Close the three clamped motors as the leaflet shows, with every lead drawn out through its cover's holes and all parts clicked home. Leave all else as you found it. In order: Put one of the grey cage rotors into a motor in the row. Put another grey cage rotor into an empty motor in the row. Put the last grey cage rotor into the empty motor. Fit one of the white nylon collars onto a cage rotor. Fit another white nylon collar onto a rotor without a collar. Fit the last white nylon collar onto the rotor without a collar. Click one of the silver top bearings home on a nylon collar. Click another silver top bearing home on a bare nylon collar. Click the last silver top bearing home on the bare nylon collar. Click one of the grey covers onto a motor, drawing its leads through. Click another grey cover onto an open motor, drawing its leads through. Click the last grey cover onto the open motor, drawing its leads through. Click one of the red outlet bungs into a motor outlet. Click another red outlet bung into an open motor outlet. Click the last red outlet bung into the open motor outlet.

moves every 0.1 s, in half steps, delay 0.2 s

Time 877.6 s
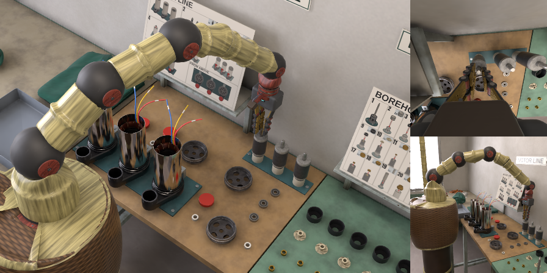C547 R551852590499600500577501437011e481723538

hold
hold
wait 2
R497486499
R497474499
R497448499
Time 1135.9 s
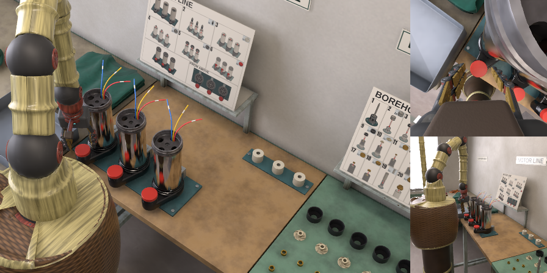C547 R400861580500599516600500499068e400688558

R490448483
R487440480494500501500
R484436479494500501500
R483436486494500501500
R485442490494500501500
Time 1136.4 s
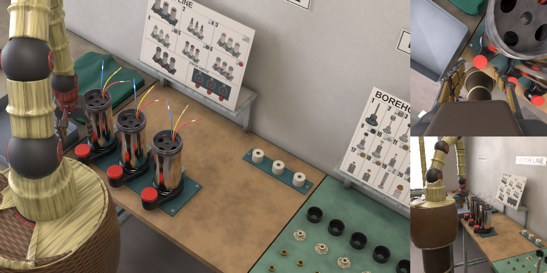C547 R397848576500599512600500498079e398676545

R486440499493500499500
R485432502493500499500
R483418503493500499500
R480406502491500500500
R480406504491500500500
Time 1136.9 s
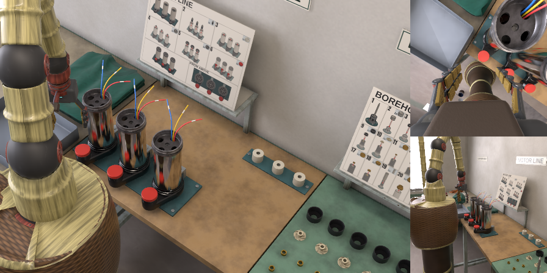C547 R393832575500600507600500498090e396665528

R482416505493500499500
R487438505494500501500
R491460505496500500500
R497480502
hold
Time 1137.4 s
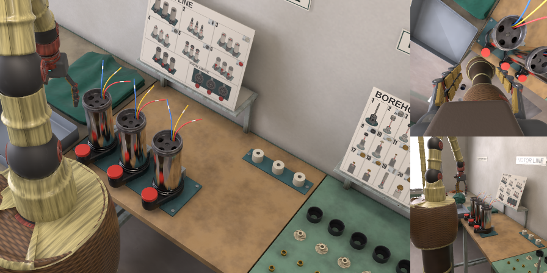C547 R389812576500600501600500498090e395658514

hold
hold
hold
hold
hold
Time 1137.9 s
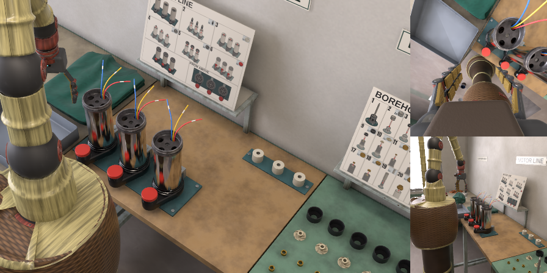C547 R388810577500600500600500498090e395658514

hold
hold
hold
hold
hold
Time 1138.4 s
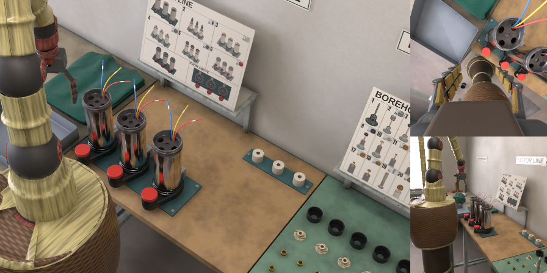C547 R388810577500600500600500498090e395658514

done
